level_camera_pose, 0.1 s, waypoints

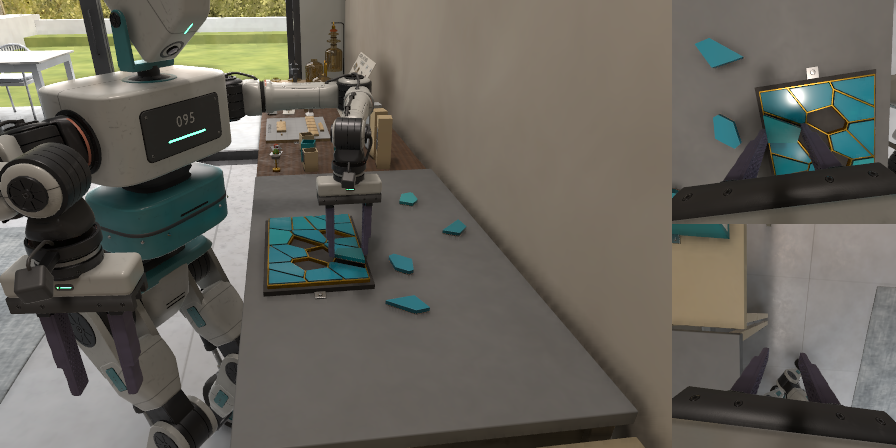R -279 427 428, 0 100 0, -100 0 -3, 55. L 25 520 908, 0 100 0, -99 0 -12, 62. Base. Camera 568, 0 45 89, 100 0 0
R430607357500600500400500497055 L506630477500600500401500488062 B500500500

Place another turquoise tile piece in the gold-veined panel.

L506632477500600500401500488052
